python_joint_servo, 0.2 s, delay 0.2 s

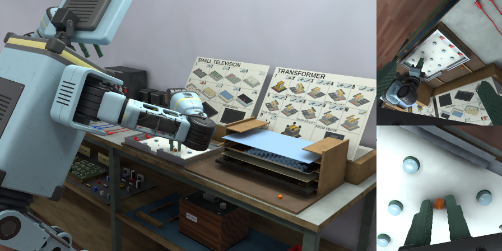R joints 97 41 -68 110 75 -101 27, 482 -189 831, 0 0 -100, -61 79 0, 20. L joints 144 59 -63 119 126 -94 16, 368 193 1174, 17 -45 -88, 86 50 -9, 110. Torso joints 356. Base. Camera -564 -1252 1353, 70 66 -28, 69 -72 3
right.servo_j([1.691, 0.718, -1.194, 1.923, 1.310, -1.758, 0.467])
right.gripper.move(0.020)
left.servo_j([2.519, 1.024, -1.097, 2.081, 2.206, -1.634, 0.278])
left.gripper.move(0.110)
torso.move(0.356)
base.move(0.000, 0.000, 0.000)

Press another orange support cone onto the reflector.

right.servo_j([1.719, 0.741, -1.166, 1.940, 1.350, -1.792, 0.462])
left.servo_j([2.519, 1.025, -1.097, 2.082, 2.206, -1.633, 0.279])
